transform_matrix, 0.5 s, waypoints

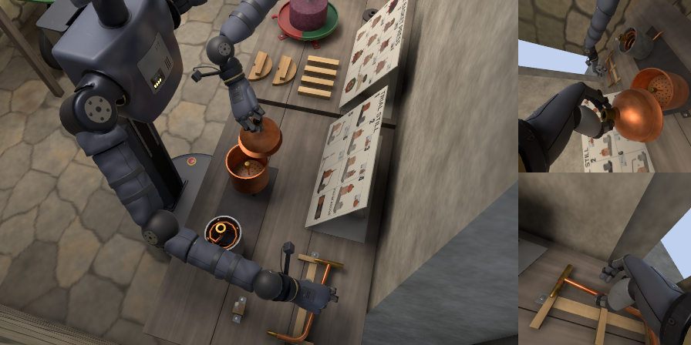R 700 -341 69, 12 30 -94, 99 -3 12, 32, tips 15 24 125, 24 70 125, 7 70 125, -10 40 66, -22 39 60. L 401 -5 308, 45 21 -87, -35 94 5, 20, tips 16 -28 124, 24 -63 125, 6 -63 125, -10 -43 56, -22 -42 51. Base. Camera 680 -607 1217, -21 43 -88, 94 34 -6
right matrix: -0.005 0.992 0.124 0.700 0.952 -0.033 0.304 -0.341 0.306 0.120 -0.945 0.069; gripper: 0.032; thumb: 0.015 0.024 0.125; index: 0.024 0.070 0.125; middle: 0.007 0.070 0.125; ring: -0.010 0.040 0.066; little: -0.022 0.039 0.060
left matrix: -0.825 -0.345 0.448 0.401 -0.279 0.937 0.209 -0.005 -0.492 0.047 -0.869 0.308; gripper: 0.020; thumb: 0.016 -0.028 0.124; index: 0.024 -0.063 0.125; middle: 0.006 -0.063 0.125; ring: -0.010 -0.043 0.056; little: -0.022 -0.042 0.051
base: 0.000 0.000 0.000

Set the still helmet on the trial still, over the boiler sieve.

right matrix: -0.005 0.992 0.124 0.699 0.952 -0.033 0.304 -0.341 0.306 0.120 -0.944 0.069; thumb: 0.015 0.023 0.125; index: 0.023 0.071 0.126; ring: -0.010 0.041 0.066; little: -0.021 0.039 0.060
left matrix: -0.831 -0.183 0.525 0.374 -0.155 0.983 0.098 -0.057 -0.534 0.000 -0.845 0.288; gripper: 0.006; thumb: 0.017 -0.047 0.118; index: 0.022 -0.054 0.123; middle: 0.006 -0.055 0.122; ring: -0.010 -0.042 0.057
base: 0.000 0.000 -0.001
